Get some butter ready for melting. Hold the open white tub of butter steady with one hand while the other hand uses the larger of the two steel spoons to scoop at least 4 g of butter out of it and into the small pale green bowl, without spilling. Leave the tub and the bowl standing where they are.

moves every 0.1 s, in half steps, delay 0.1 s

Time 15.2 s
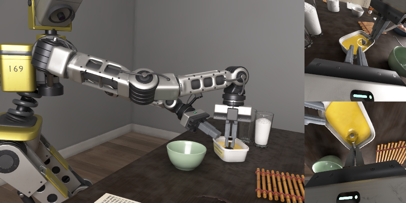C512 R560579474499600491597499474006e491532463 L557579500570536439434500425012e457548570

R506502521504500500500
R506500519508500497500
R505500512512500497500
R502500502518500496500
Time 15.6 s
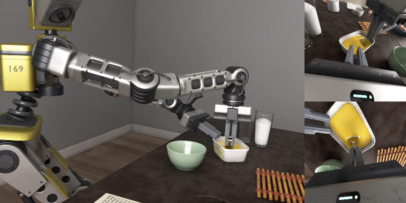C512 R561579478499600495597499474006e492532465 L557579500570536439434500425012e457548570

R500500498523500493500
R499498494527500493500
R499498494529500493500
R497498494529500493500
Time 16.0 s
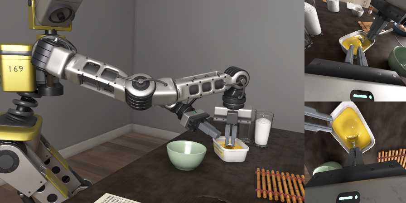C512 R562579478504599514596500474006e490536459 L557579500570536439434500425012e457548570

R497496494529500491500
R499492492529500491500
R499490490527500493500
R497490492527500493500
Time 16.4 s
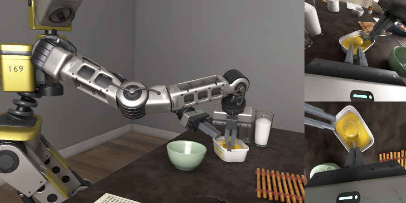C512 R561578477510594533596499474006e485540451 L557579500570536439434500425012e457548570

R497490492527500493500
R499492492521500494500
R500494496514500497500
hold
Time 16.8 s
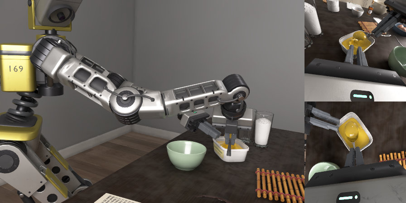C512 R561576475515585551596499473006e482543447 L557579500570536439434500425012e457548570

R500498498502500500500
hold
hold
hold
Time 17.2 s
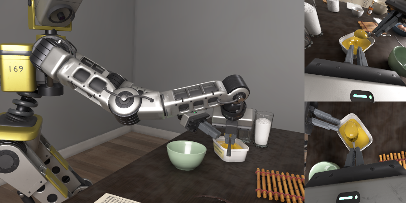C512 R560575475515584552596499473006e482544446 L557579500570536439434500425012e457548570

hold
R502502500
R502504502
R500502502
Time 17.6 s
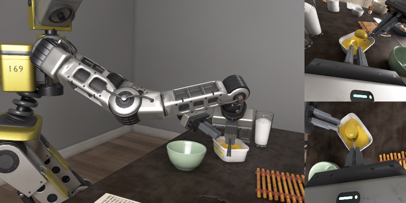C512 R561575475515584552596499473006e482543446 L557579500570536439434500425012e457548570

hold
hold
hold
hold
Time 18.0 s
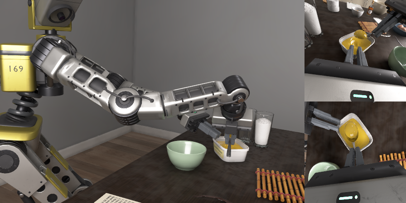C512 R561575475515584552596499474006e482544446 L557579500570536439434500425012e457548570

hold
hold
hold
R485482490500496498500
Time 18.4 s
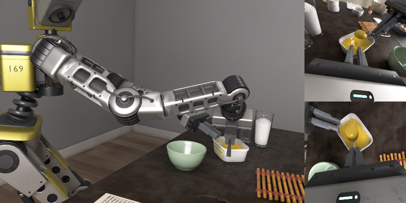C512 R561575475515584552596499473006e482544446 L557579500570536439434500425012e457548570

R467466475497490494500
R443472456493486489500
R424488444491482487500
R415496437492482485500
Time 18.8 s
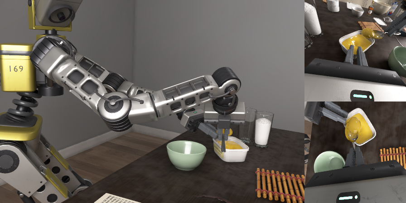C512 R551570468517585550598492481006e476546438 L557579500570536438434500425012e457548570

R413496437492482485500
R415496437490480485500
R419496442488480483500
R441498458487484477500e421498456
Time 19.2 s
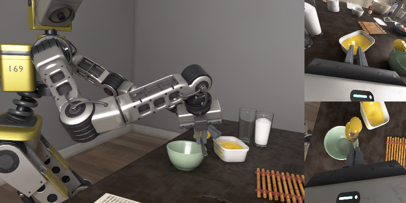C512 R535569456520586546598481494006e457547421 L557579500570536439434500425012e457548570

R465500476485486473500e439512478
R485502488485488471500
R498500496484490467500
R502500500484490467500
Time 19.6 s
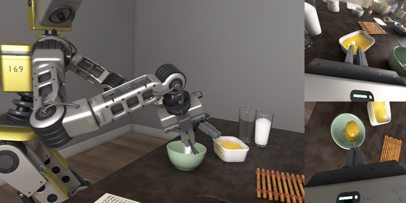C512 R526569449535585539591459509006e442549415 L557579500570536439434500425012e457549570

R502502502484490467500
R502502502484490467500
R502500502484490467500
R502498504486490467500
